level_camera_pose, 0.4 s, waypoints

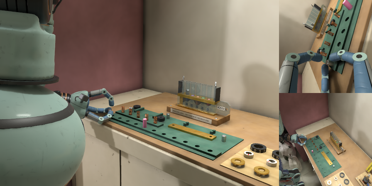R -91 314 948, 94 23 25, -22 97 -7, 22, tips 0 -17 132, 17 9 132, -18 9 132. Base. Camera 341, 0 26 97, 100 -1 0
R477579487594523525478597493022t500500500i500500500m500500500 B500500500

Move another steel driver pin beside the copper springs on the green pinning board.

R477578487594523525478597493040t500493501i510507502m492508501
